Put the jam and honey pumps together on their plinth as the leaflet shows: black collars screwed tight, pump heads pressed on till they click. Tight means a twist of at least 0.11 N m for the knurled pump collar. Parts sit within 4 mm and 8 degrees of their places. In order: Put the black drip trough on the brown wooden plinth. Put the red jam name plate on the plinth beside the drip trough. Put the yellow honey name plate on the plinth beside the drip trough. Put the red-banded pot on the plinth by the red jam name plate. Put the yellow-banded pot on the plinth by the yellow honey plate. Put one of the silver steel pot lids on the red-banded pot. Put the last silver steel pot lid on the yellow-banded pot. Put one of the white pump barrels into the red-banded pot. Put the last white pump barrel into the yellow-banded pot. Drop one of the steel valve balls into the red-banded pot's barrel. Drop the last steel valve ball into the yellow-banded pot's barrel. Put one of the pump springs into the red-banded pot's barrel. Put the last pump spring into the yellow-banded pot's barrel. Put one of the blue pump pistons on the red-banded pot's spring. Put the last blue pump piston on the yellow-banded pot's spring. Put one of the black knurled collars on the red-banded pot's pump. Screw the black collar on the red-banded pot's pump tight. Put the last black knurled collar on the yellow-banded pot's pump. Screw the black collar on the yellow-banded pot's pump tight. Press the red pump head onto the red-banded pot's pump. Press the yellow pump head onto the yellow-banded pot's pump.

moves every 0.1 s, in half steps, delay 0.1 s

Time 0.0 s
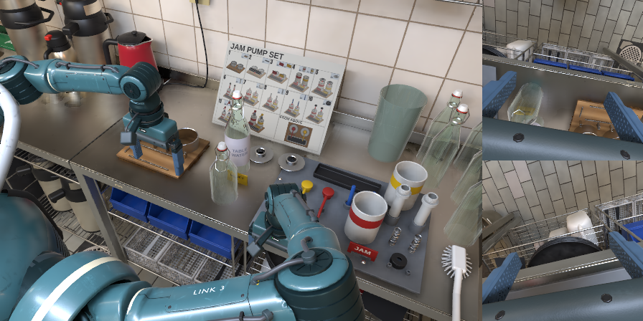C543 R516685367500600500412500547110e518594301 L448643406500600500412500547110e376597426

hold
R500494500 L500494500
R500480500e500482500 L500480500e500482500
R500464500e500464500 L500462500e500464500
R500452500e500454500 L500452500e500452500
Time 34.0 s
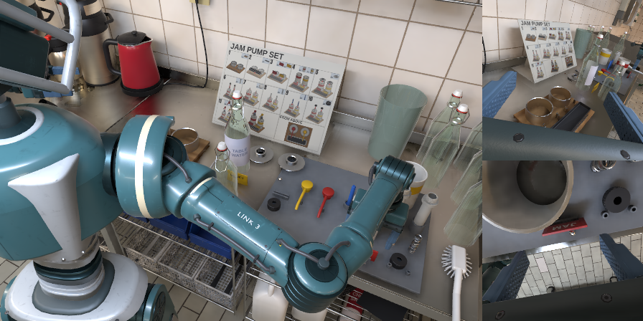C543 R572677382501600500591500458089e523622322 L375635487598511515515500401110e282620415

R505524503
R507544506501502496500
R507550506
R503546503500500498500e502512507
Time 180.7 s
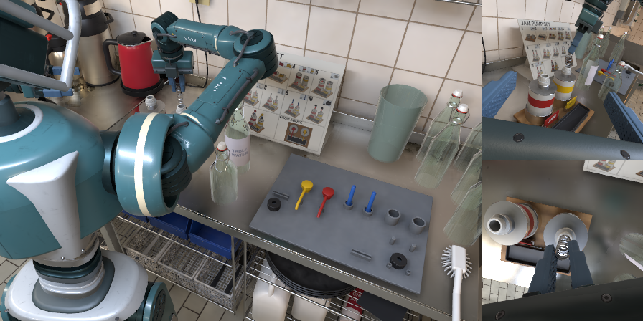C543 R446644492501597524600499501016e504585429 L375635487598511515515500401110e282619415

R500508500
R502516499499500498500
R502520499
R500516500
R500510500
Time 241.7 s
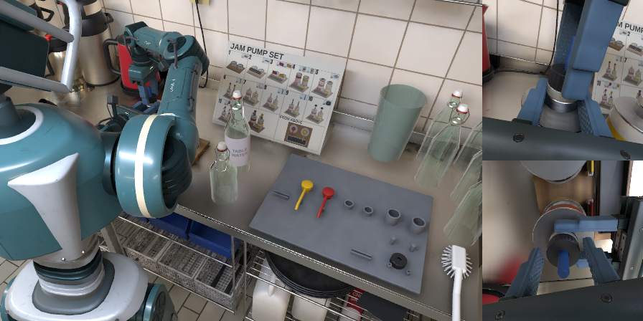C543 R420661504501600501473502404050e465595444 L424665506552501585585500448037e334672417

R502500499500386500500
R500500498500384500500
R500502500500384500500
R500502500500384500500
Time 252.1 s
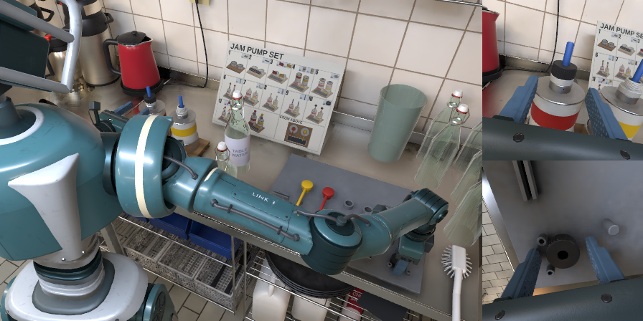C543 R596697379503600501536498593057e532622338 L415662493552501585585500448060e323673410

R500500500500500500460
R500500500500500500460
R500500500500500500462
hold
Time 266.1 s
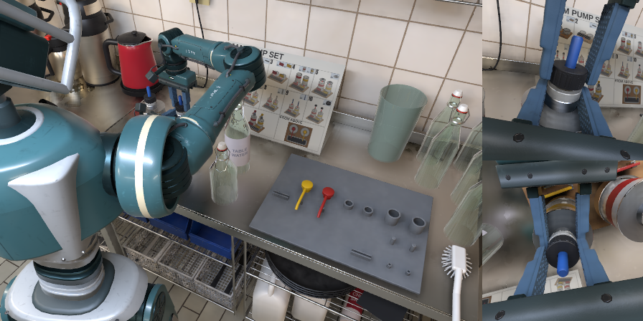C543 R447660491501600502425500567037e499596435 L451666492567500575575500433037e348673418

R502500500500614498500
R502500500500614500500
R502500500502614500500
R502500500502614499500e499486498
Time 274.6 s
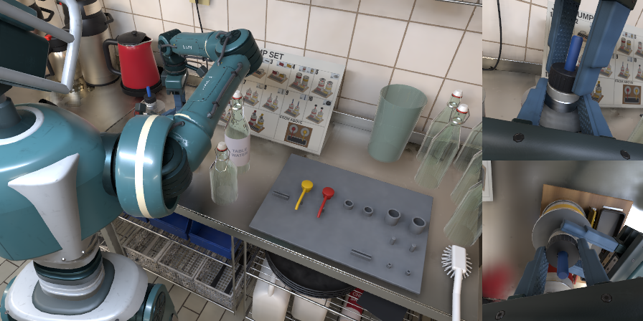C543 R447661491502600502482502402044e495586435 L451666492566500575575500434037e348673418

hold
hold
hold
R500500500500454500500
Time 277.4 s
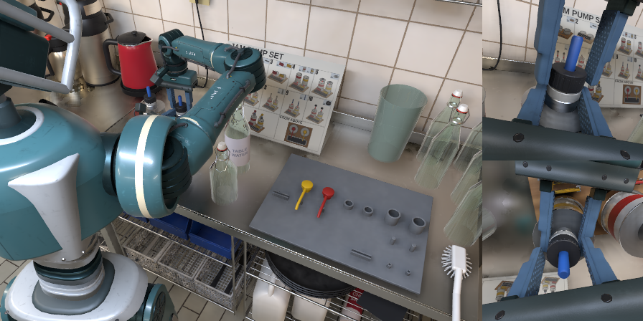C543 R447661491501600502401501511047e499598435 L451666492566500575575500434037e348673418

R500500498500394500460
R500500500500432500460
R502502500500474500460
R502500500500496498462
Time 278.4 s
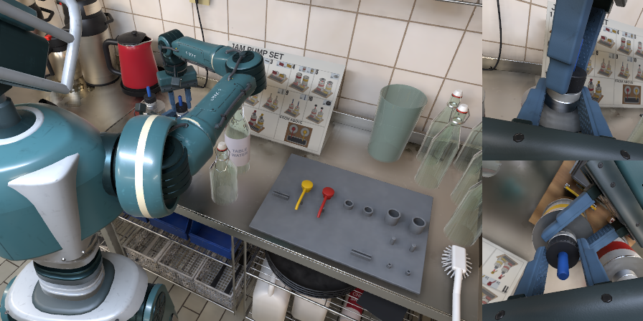C543 R447661491501600502407502463037e499598435 L451666492566500575575500434037e348673418

R502504500500612500500
R502504500500614500500
R502504500500616500500
R502504500500616498500
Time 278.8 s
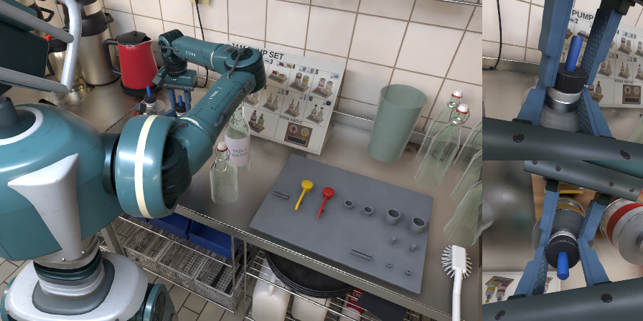C543 R447661491501600502408500540037e499597435 L451666492566500575575500434037e348673418

R502504500500616498500
R502504500500616500500
R504504501500614500500e498490500
R504504501500614498500
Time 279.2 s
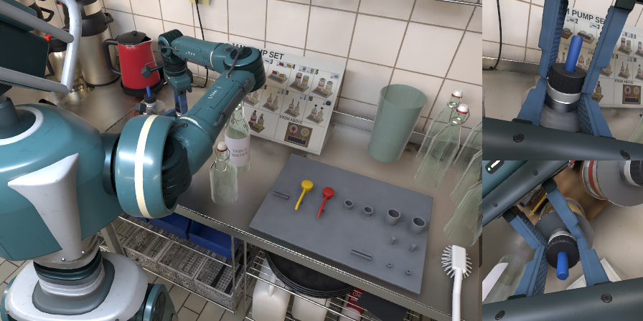C543 R446661491501600502468498595037e499596435 L451666492566500575575500434037e348673418

R502504500500616498500
R502504500500616498500
R502504499500614498500
R502504499500614498500
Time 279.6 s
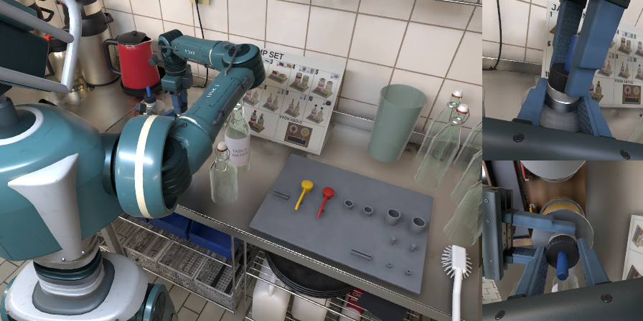C543 R446661491501600502547498588037e498595435 L451666492566500575575500434037e348673418

R502504499500614500500
R502504499500616500500e496484499
R502504499500616500500
R500504498500616498500
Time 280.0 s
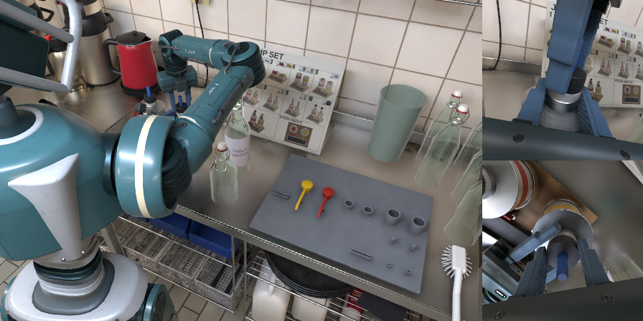C543 R447661491501600502597499526037e498592435 L451666492567500574574500433037e348673418

R500504500500616500500
R500504500500616500500
R500504500500616500500
R498504500500618500500
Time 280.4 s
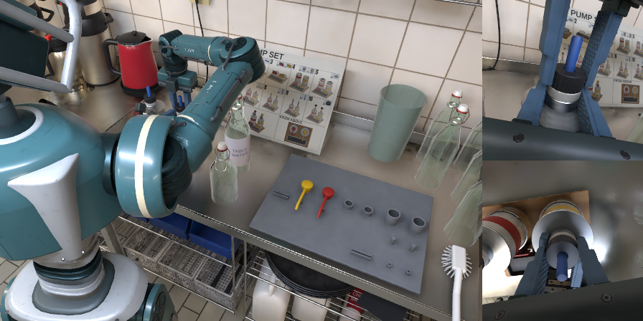C543 R447661491501600503585500447036e497590435 L451666492568500574574500432038e348673418

R498504500500616500500
R498504500500616502500
R498504500500616502500e492484500
R498504500500608500500
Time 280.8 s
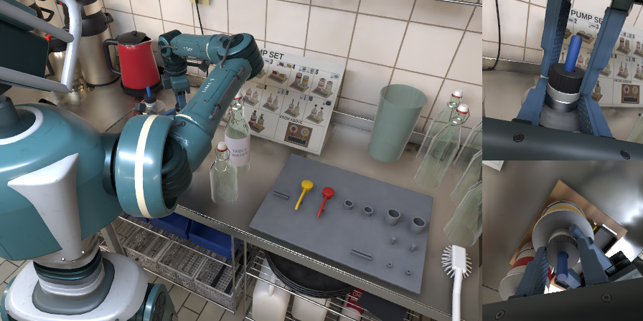C543 R447661491502600502519502402036e496588435 L451666492567500574574500433038e348673418

R498504501500572500500
hold
hold
R500504500502500500500
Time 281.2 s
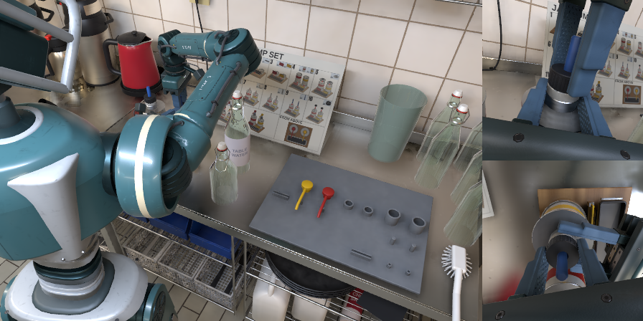C543 R447661491502600502478502403036e495587435 L451665492566500575575500434037e348673418

hold
hold
R500500502
R500498502500500500514
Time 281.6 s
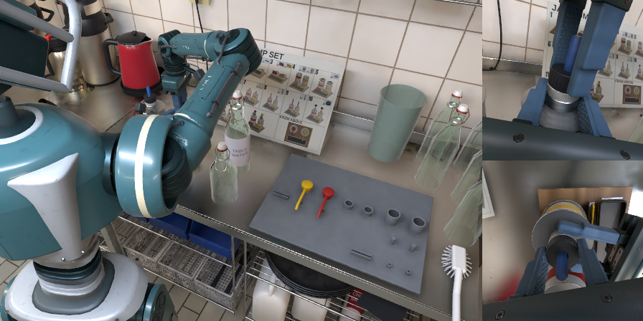C543 R447661491502600502478503403036e495586435 L451665492566500575575500434037e348673418

hold
R498498500
hold
hold
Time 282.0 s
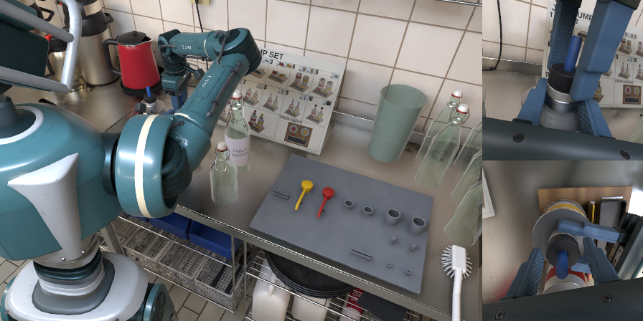C543 R447661491502600502477503403050e495586435 L451665492566500575575500434037e348673417

hold
R500470500 L498500500
R506438501500498502500 L496500499
R533420506497490503500
R569426511495480503500 L498500500500500500523
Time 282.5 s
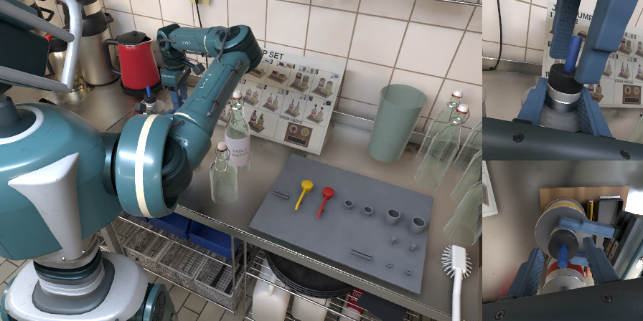C543 R448653491501600502479502402050e497583433 L451665492566500575575500434037e348673417

R603450518495470503500
R624478517493466502500
R631504512495464503500
R624520508499466504500
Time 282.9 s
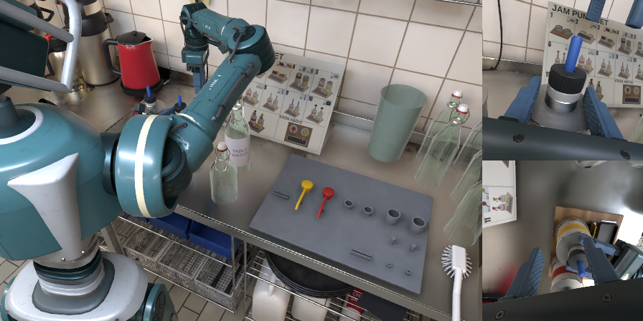C543 R470644495500600497500497400050e506584428 L451665492566500575575500434060e348673417

R596526503500472502500
R570522501502478500500
R565524496502480500500
R579530489501476502503 L498500500
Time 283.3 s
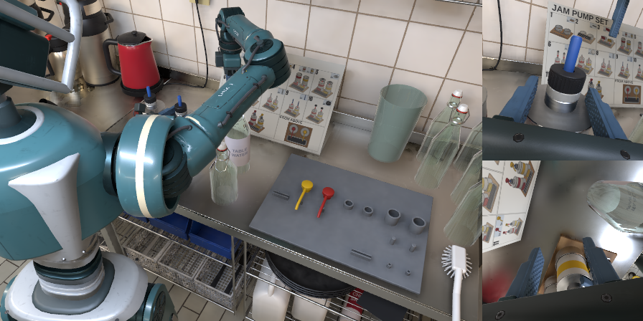C543 R489648496499600497519497402050e512589424 L451665492566500575575500434060e348673418

R598540471503468503500e547520460 L492496490
R606546455505462503500e558518442 L482492481
R603546435506458501500 L471490468
R588542427506460501500 L465488460
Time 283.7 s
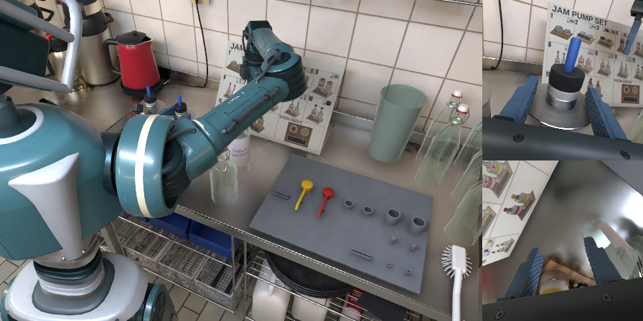C543 R510657489497600498542500409053e524594413 L448664490566500575575500434060e343674417

R565534438504470501500 L463490458e459508475
R545524452502478500500 L466490463e465508477
R544524447502476500500 L479494478
R554530433504472501500
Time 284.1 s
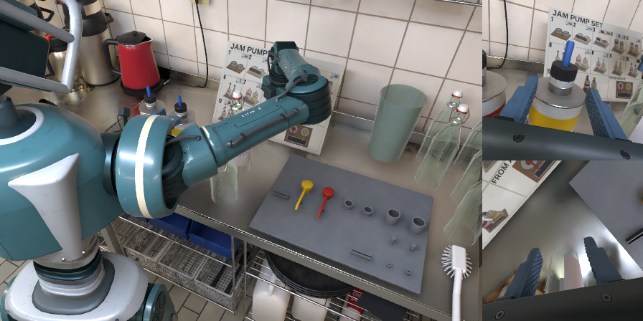C543 R523663477497600500561502421053e532597400 L441662481566500575575500434060e336675413

R569538414504468501500
R577540406504464499500
R575538405502466499500 L500500500
R568534416500470498500
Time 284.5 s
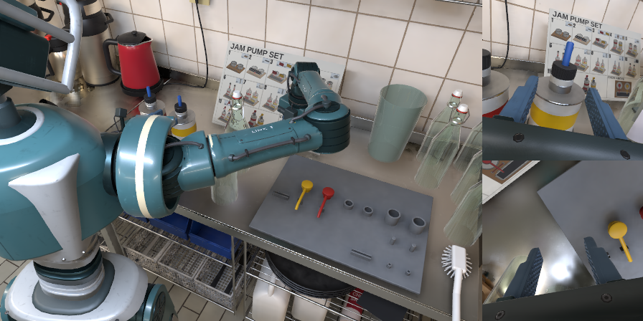C543 R536670462497600502576504435053e537602386 L441662481567500575575500433060e336675413

R553528435499478496500
R541520453499484496500
R544522447499484496500
R556528432499482496500
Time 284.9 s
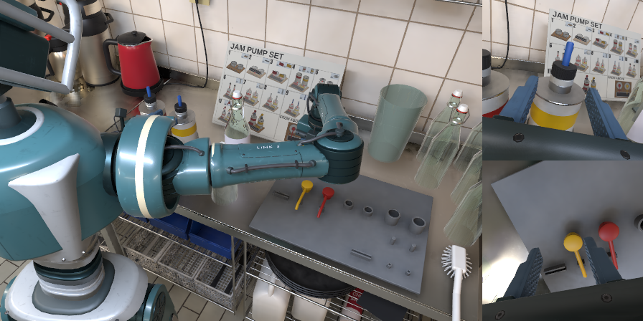C543 R549676447499600501587501451053e540607370 L441662481566500575575500434060e336675413

R556532432499486496500
R545528445501492496500 L500500500
R524518471500496498500
R507506489
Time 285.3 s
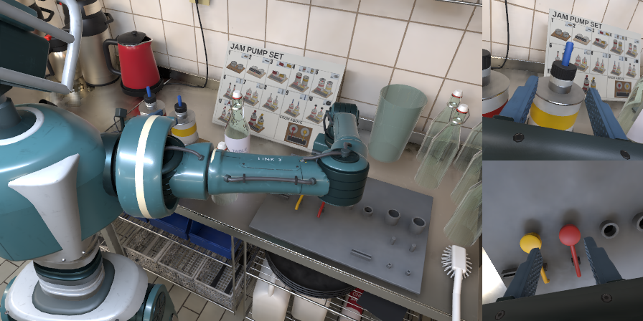C543 R559682434502600501591499459053e539610361 L441662481566500575575500434060e336675413

R500500500
hold
hold
hold
R500524500
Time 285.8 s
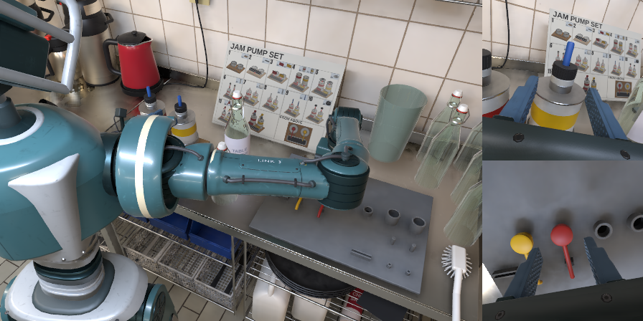C543 R560683434502600501591499459053e539610361 L441662481566500575575500434060e336675413

R500546500
R502552500500500498500
R501544502
R500540500
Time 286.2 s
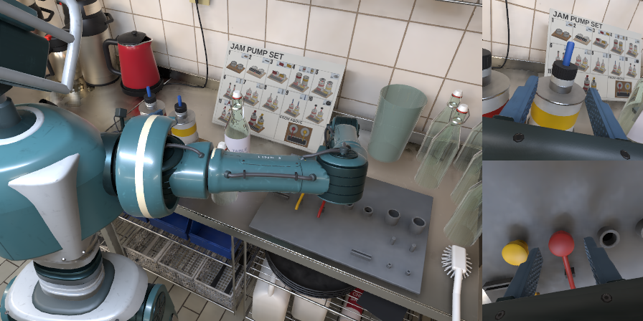C543 R560692434502600501591499459053e540609365 L441662481566500575575500434060e336675413

R502536500
R502522499
hold
hold
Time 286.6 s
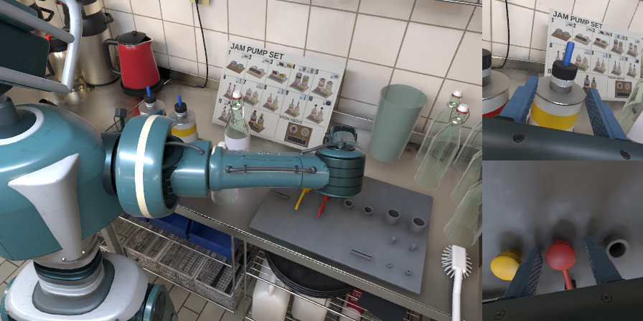C543 R560697434502600501591499459053e540609367 L441662481566500575575500434060e336675413

R500500500500502500460
R500500500500502500460
R500500500500500500460
R500500500500500500460
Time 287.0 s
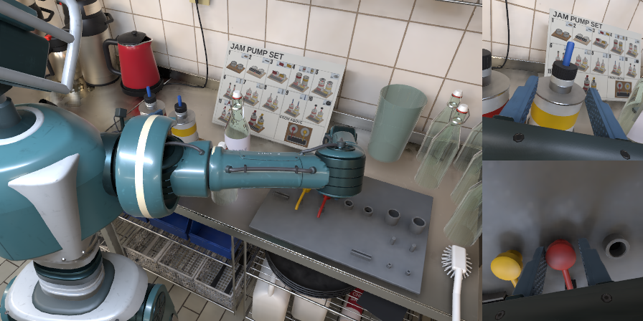C543 R559697434502600501591499459033e540609367 L440662481566500575575500434060e336675413

hold
hold
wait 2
R500470500 L477490502498508501505
R496436499500498500500 L453480505498514501511
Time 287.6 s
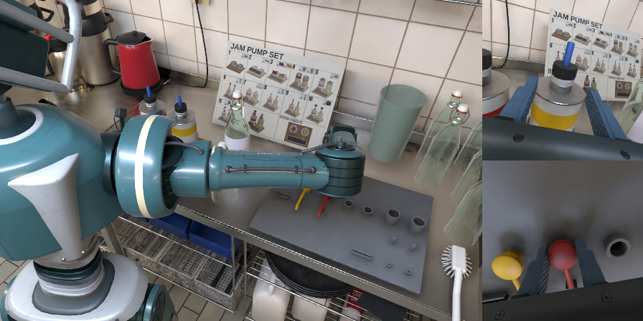C543 R559697434502600501591499459032e540609366 L440662481567500574574500433060e333674414

R481408503502496500500 L436472507500520502500
R458396510502494499500 L432470508498522501508
R431400520504490499500 L430468509497522503500
R407410524504488499500 L430470507497522503505
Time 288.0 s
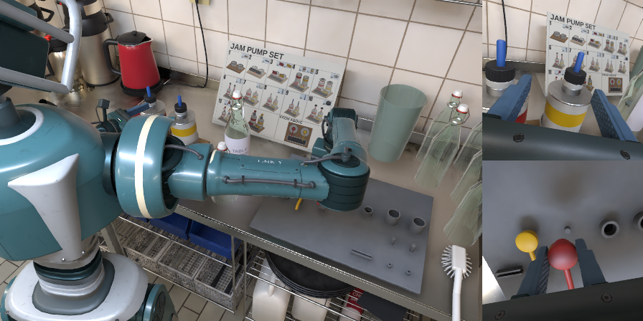C543 R554677435503600503592498461032e539610359 L427656483577502564564500423077e313661421

R390418526506486500500 L430470507500522502500
R385420525506486501500 L430470507500524502506
R381422524503488503500 L430468507499524504500
R379426523500490506500 L428470509497522503506
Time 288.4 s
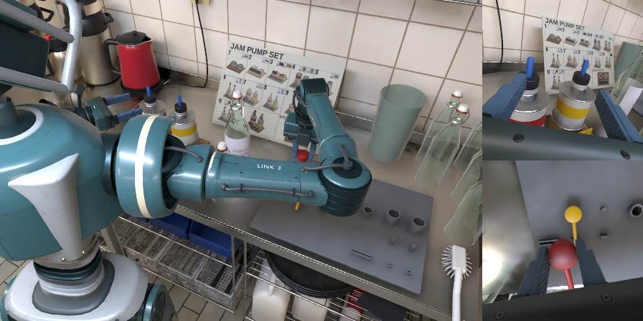C543 R532660440504600509595499470032e539609360 L412650484586505551551500414088e296642423

R384434520500492508500 L428470509497522503500
R393442516498494508500 L428470507499522504506
R417456512499496506500 L428468507499522504500
R435466511499496506500 L428470507499522504506
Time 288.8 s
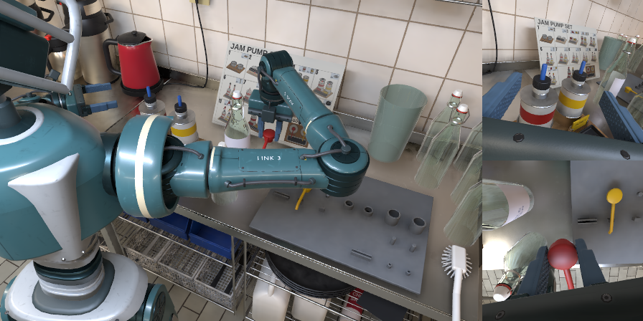C543 R509647443499600509597503475032e540605370 L397644485593508536536500407100e286626420

R428464517499498506500e494474550 L428470507499522504500
R404456528497498505500e490460574 L431470505499522504504
R387456540495500505500e477448599 L435472506499522504500
R380462552493504504500 L443478506499518504500
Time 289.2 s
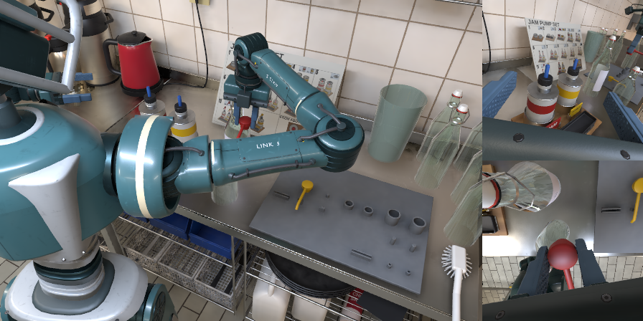C543 R492639447496600507597506476032e537597385 L382637487597511521522499402110e282617417

R383472565491506502500 L467488502500512502500
R394482570492508500500 L488496499500504500500
R417492562494510500500
R440498551496508501500
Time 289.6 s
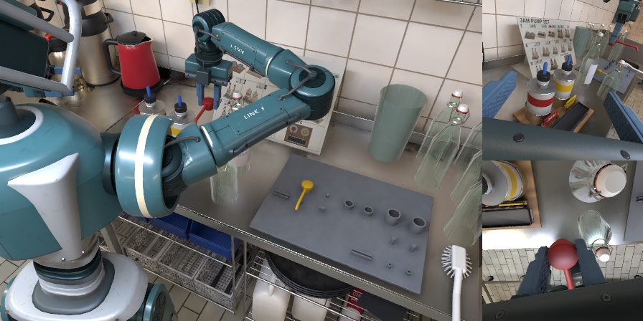C543 R468634460495600501595505471032e525589409 L375635487598512515515499401110e282616417

R448504551496508499500e448480559
R444506560495510497500
R427510577495510497500 L500500502
R412514589495510497500
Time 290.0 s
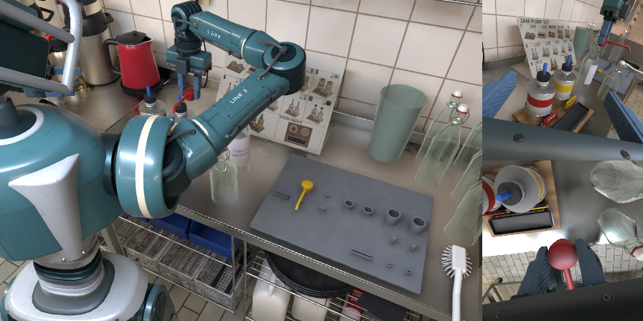C543 R456634471496600497593502464032e511586424 L376635487598512515515499401110e282616417

R407516590499510496500
R413518583503508497500
R434516564505504497500
R453514548505502497500
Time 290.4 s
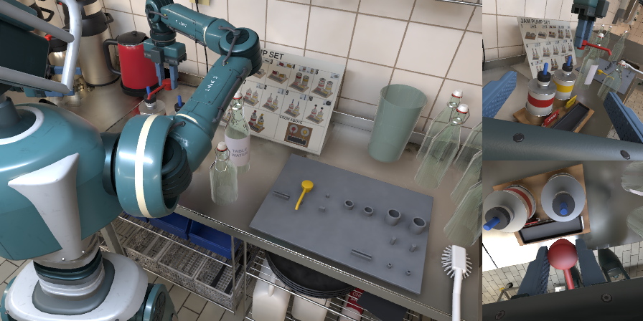C543 R437638489498600496591500458032e489587437 L376635487598512515515499401110e282616417

R450518551507500498500
R437524561509500496500
R436526558509500496500
R447526547
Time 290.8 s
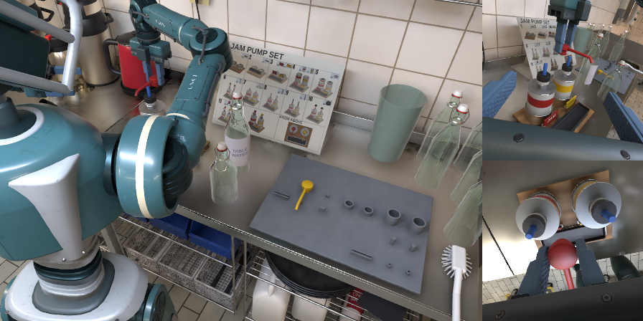C543 R425642500501600500591499458032e472590443 L376635487598512515515499401110e282616417

R471516526
hold
R501500502
hold
